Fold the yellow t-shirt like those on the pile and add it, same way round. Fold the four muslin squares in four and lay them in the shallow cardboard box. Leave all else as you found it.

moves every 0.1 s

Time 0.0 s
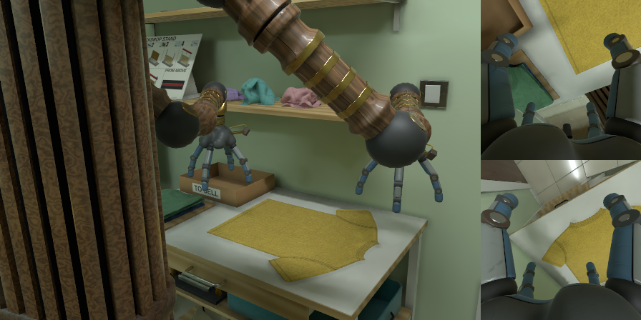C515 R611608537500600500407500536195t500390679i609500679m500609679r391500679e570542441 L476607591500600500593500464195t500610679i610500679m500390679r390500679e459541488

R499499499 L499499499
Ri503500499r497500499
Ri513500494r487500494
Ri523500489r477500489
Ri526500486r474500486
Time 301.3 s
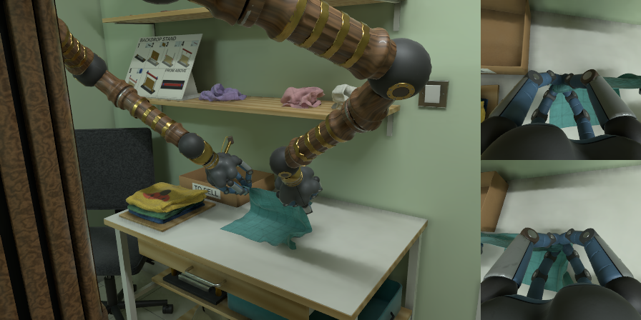C515 R546620559529567568524564427003t500487675i510496672m502510673r491502673e569510440 L499620595558567545577436496002t500511676i509501674m500489675r489498675e376512588

R496501495 L496501496501500499500
R496502495 L496501495
R496502496501500499500 L496502494
R497502496 L497502495
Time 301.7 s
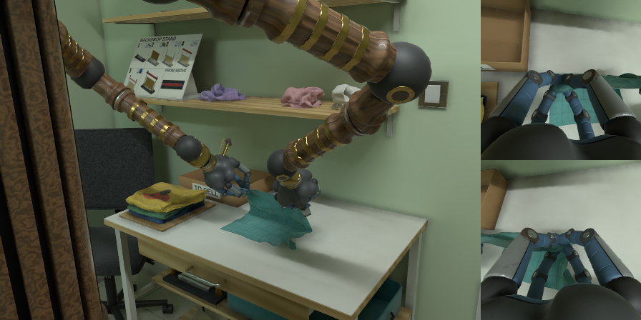C515 R544621558529567569525564427003t500487675i510496672m502510673r491502673e569512439 L497621593559567546577436496002t500511676i509501674m500489675r489498675e375514587

R497502495 L497502496
R497503495 L497502496
R497503496 L497503496
R497502496 L496503496501500500500
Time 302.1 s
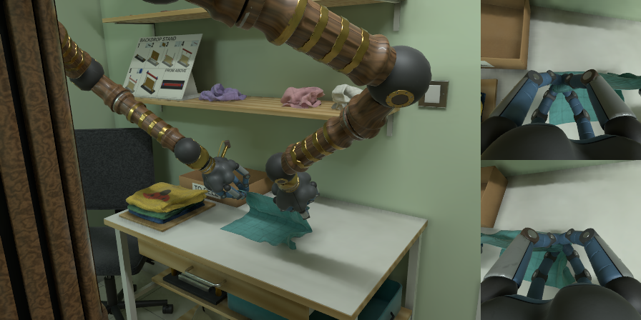C515 R543623556529566569525564427003t500487675i510496672m502510673r491502673e569513438 L496623592559567546577436495002t500511676i509501674m500489675r489498675e374515586

R497502496 L496502496
R497502496 L497502495
R497503495 L497503495
R496503495501500499500 L496503496500500499500
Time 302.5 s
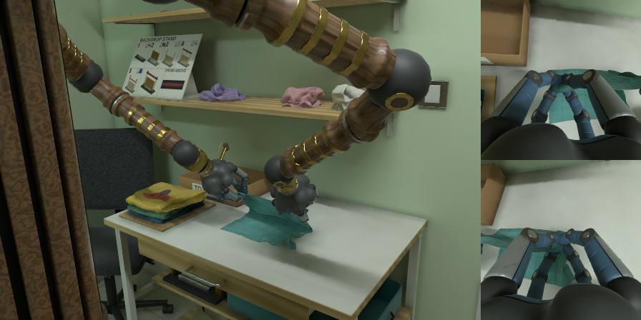C515 R542624554529566569525564428003t500487675i510496672m502510673r491502673e568514437 L495624590559566546576436495002t500511676i509501674m500489675r489498675e373517585

R496502496 L496503496
R497502496e497507497 L497502496
R497503496 L497502496501500500500
R496503496 L497503496
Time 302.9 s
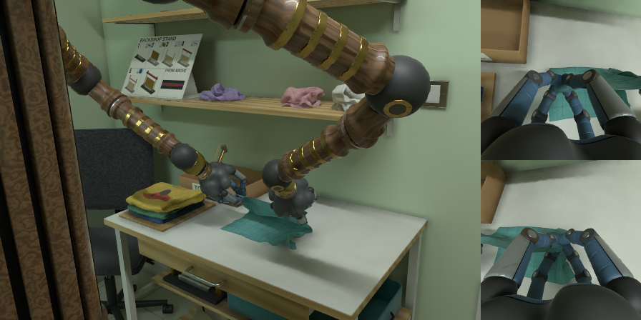C515 R541626553530566569525565428003t500487675i510496672m502510673r491502673e567517435 L494626589559566547576435495002t500511676i509501674m500489675r489498675e372518584

R497503496 L497503496
R497503496 L497503496
R497503496 L496503496
R497502495 L496503496501500499500
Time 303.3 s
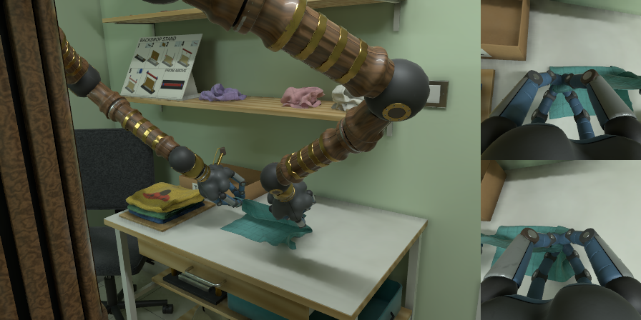C515 R540628551530566569525565428003t500487675i510496672m502510673r491502673e567519434 L492627587559566547576435495002t500511676i509501674m500489675r489498675e371520583

R497502495501501500500 L497502496
R496503496 L497503496
R496503496500500499500 L497503496
R497503496 L497503496
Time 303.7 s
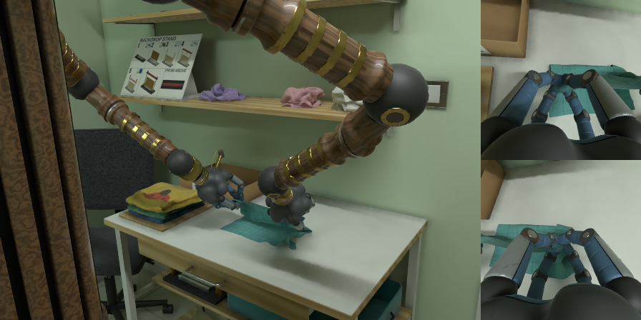C515 R539629549530565569525565428003t500487675i510496672m502510673r491502673e566521433 L491629586560565547576435494002t500511676i509501674m500489675r489498675e370522582

R497503496 L497503496
R497503496 L496503496501500500500
R497503496501500499500 L496503496
R497503496 L497502496
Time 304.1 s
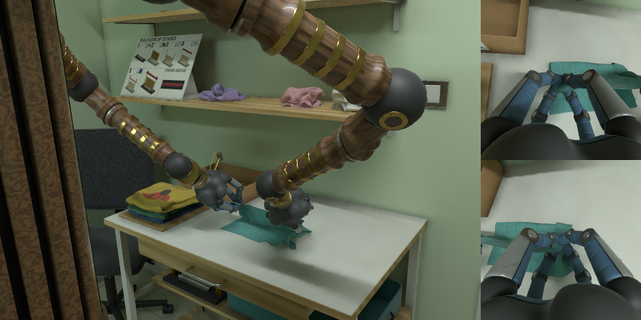C515 R538631548531564570526565429003t500487675i510496672m502510673r491502673e565522432 L490631584560565548576435494002t500511676i509501674m500489675r489498675e370523581

R496503496 L497502496
R496503496 L497503496
R497503496 L496504496501499500500e498507495
R497503496500500499500 L496503496e498507495
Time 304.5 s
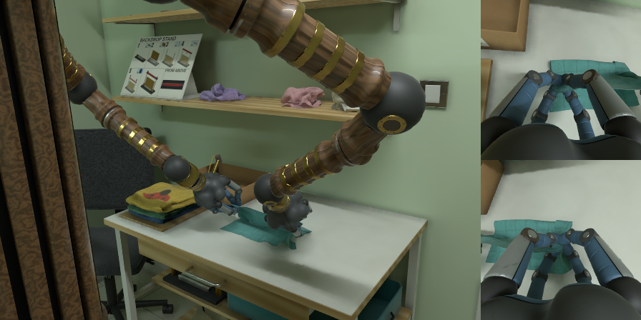C515 R536632546531564570526565429003t500487675i510496672m502510673r491502673e564524431 L489632583559564549576435494002t500511676i509501674m500489675r489498675e369525580

R497503496 L497503496
R497503497 L497503496501500500500
R498503496500501499500 L497503496
R497503496 L497503496
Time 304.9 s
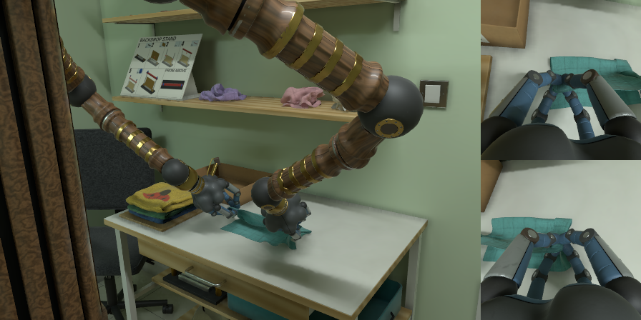C515 R535634545532564570526565428003t500487675i510496672m502510673r491502673e563525431 L488634581559564549576435493002t500511676i509501674m500489675r489498675e369527579

R496503496 L497503496
R496503496 L497503496501500500500
R497503496 L497503496
R498503496501500499500 L498504496
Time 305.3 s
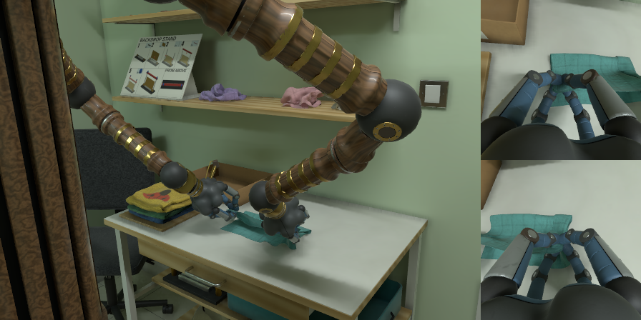C515 R534636544533564570526565428003t500487675i510496672m502510673r491502673e562527430 L487636580559564550576435493002t500511676i509501674m500489675r489498675e368529578

R497503497 L497504497
R497503497 L497503497
R497503496 L497503497501500500500
R497504496 L497504496
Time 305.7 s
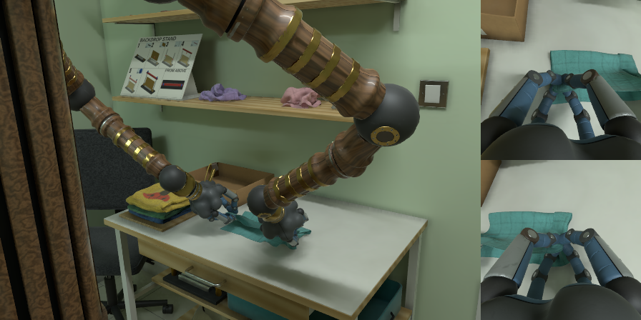C515 R533638542533563570527565429003t500487675i510496672m502510673r491502673e561529429 L486638579559564550576435493002t500511676i509501674m500489675r489498675e368530577

R497504496500501499500 L497503496
R497504496 L497503497501499500500
R497503497 L497504497
R497503497 L497504496
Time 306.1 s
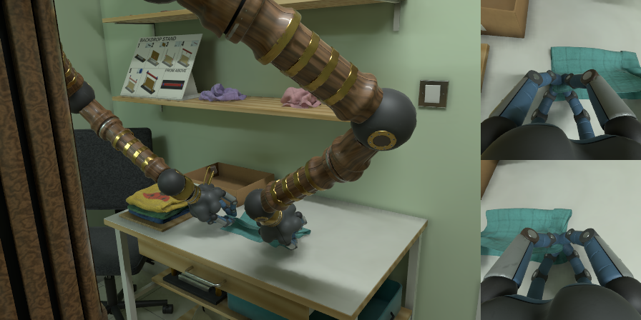C515 R532639541534563570527565428003t500487675i510496672m502510673r491502673e560530429 L485640577558563551576436493002t500511676i509501674m500489675r489498675e368532575

R498502497
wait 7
Li478499484m500524482r523502483
Lt500485490i479499485m500523483r522502484
Rt500515491i480504486m498479485 Lt500488492i483499489m500519487r518502488
Rt500514491i480504487r520498486 Lt500491495i488499493m500514491r513502492
R499499500t500511493i484504490m498483489r516498489 Lt500492496i489499494m500513492r512502493
Rt500508495i488504493m498487492r512498492 Lt500497498i496499498m500506496r506502497
Rt500508496i490504494m498489493r511498493 L499499499t500506502i507499503m500495501r495502502
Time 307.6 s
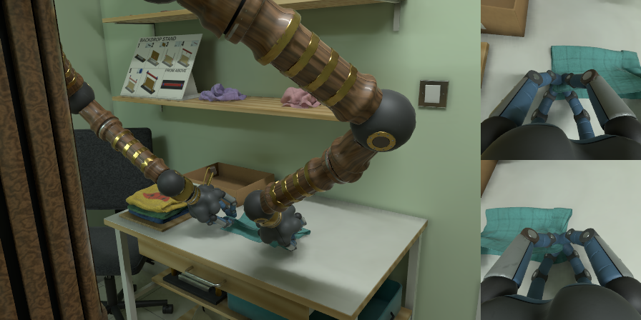C515 R532640541534563570527565428004t500486675i510496673m502510674r491502673e560531429 L485640577558563551576436493004t500512676i510501675m500488676r489498675e368532575

R499499499t500503499i497504499m498496498r503498498 Lt500509502i512499504m500490502r490502503
Rt500496502i506504504m498506503r493498503 Lt500509502i512498504m501491502r489502503
Rt500493503i511504505m498510504r488498505 Lt500505501i508499502r493501502
Rt500490503i514504505m498513504r485499505 Lt500504501i505500501m500495501r495500501
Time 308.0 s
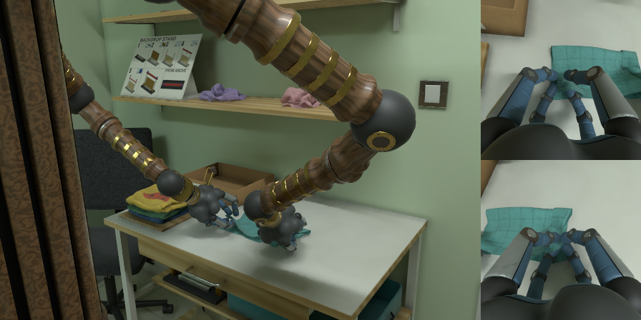C515 R532640541534563570527565428014t500482677i515499676m500516676r485500676e560531429 L485640577558563551576436493024t500522679i522500679m500478678r478500678e368532575

R499499499t500493502m499510503r490500503 L499499498
Ri505500501m500505501 Lt500502500
Ri501500500m500501500r499500500
Rt500498500i502500500m500502500r497500500 Lt500503500i503500500m500497500r497500500
hold
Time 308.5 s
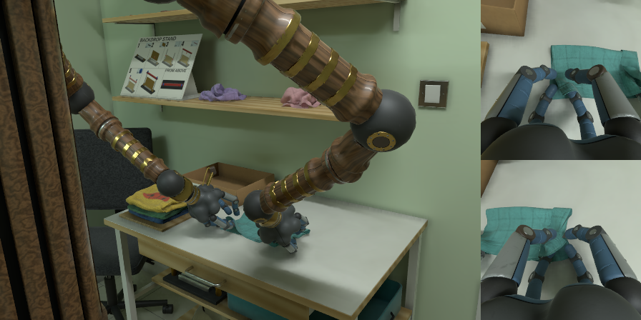C515 R532640541534563570527565428031t500474679i526500679m500526679r474500679e560531428 L484640577558563551576436493032t500526679i525500679m500474679r475500679e368532575

R499498499r498500500
Rt500499500
Rt500497500i503500500m500503500r497500500 L499499499t500503500i503500500m500497500r497500500
R499499499500500499500 Lr497500500
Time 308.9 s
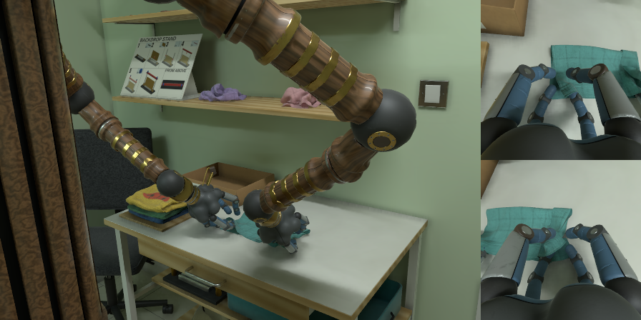C515 R532640540534563570527565428036t500472679i528500679m500528679r472500679e560531428 L484640576558563551576436493037t500529679i528500679m500472679r472500679e368532575

R497498497t500497500i504500500m500504500r497500500 L497498496t500503500i504500500m500496500r496500500
R492497491t500497500i503500500r497500500 L492497490t500502500
R488495484t500497500i503500500m500503500r497500500e500502489 L487495485t500502500i503500500m500497500r497500500
R484491480500500501500 L484491480499499499500
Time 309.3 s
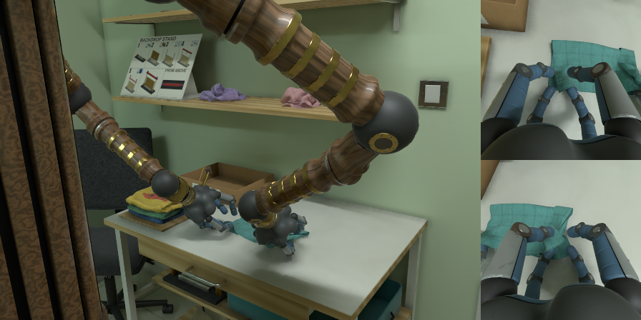C515 R528638536534563570527564428043t500468679i531500679m500531679r469500679e560531426 L480638572558563551576435493044t500531679i532500679m500468679r469500679e365532575

R485488481499501502500 L485487481497497499500t500501500m500499500e486502498
R491484489498503504500 L491484489493494499500
R497481496497504506500 L497481496490492499500
R499478500496505507500 L500478499489491499500
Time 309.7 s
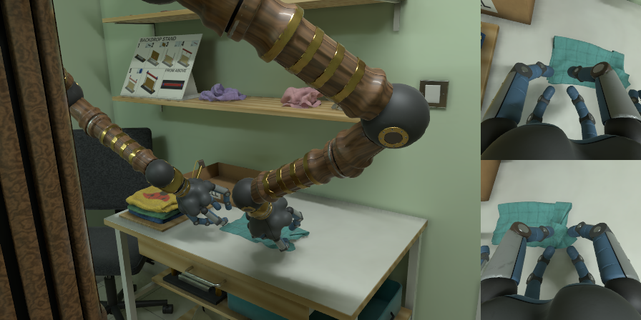C515 R524631531533568566519563425045t500468679i532500679m500532679r468500679e563528423 L477631567555568549575434508045t500532679i532500679m500468679r468500679e359531575

R499478500496505507500 L500478499489491499500
R499479499496504507500 L499480499489492499500
R499483499496504507500 L499483499490492499500
R499489500496505506500 L500489499491490499500e496503497
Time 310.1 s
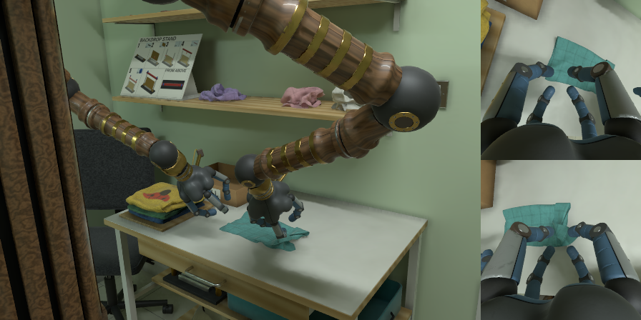C515 R524623531530575559507560420045t500468679i532500679m500532679r468500679e567521423 L477623567550575544571436529045t500532679i532500679m500468679r468500679e356528577

R500494501496506506500 L500495498492489499500e497509493
R500496503496506506500e500499506 L500497498492489499500e500511491
R500497503495506505500e499499508 L501497498493488499500
R500497504495506505500 L502498497493488499500
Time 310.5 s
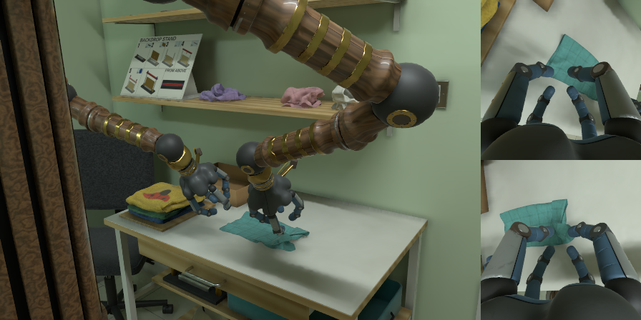C515 R524622532528582550494554416045t500468679i532500679m500532679r468500679e567520426 L477622566543579543563439549045t500532679i532500679m500468679r468500679e355532573

R501497505495506505500t500501500 L502497498494488499500i499500500m500501500
R501498506495507505500 L502498497494488499500
R501498508495507505500 L503498496493488499500
R501497509495506506500 L504498496493488499500
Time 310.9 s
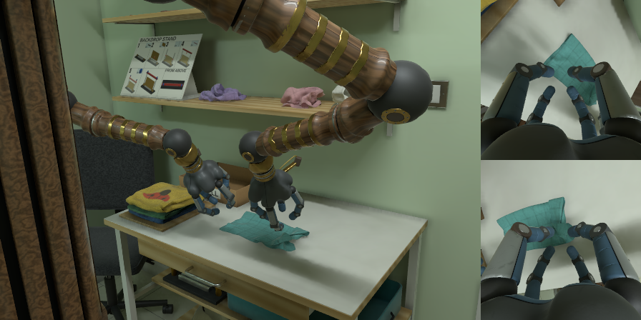C515 R525621535526588541481546413044t500469679i532500679m500532679r468500679e567519431 L478621565537583542551445566044t500532679i532500679m500468679r468500679e356538569

R501497510495506506500 L504498495494488499500
R501498510495506505500 L504498495494488499500
R502498511495506505500 L505497494493488499500e507516486
R503497513495506505500 L505498494493488499500
